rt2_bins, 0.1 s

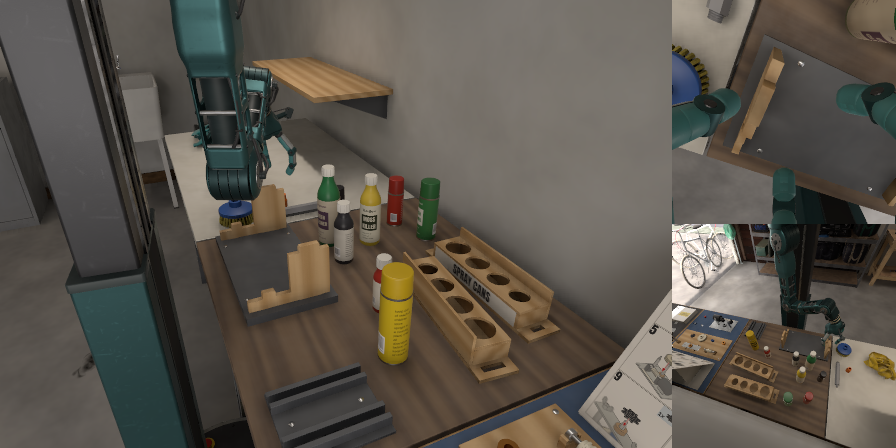R 192 339 199, 11 2 -99, 2 -100 -2, 76, tips 0 -42 152, 42 24 152, -42 24 153. Base. Camera 61 -741 619, 24 85 -47, 96 -28 -1

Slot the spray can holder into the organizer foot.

0 145 114 132 132 130 106 70 128 124 128 132 130 128 124 130 128 128 128 128
